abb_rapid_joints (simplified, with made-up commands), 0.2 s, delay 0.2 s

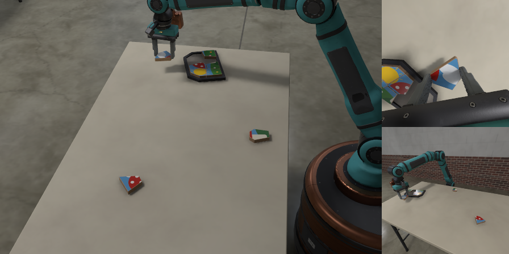R joints -1 26 76 0 77 87, 912 13 853, 0 0 -100, 100 7 0, 58. Camera 210 1462 1777, 30 -72 -63, -93 -37 -1
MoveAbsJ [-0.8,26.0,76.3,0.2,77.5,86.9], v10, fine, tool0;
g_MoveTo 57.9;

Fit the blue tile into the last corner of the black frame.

MoveAbsJ [5.6,19.6,86.3,0.0,74.1,97.9], v300, fine, tool0;
g_MoveTo 48.0;
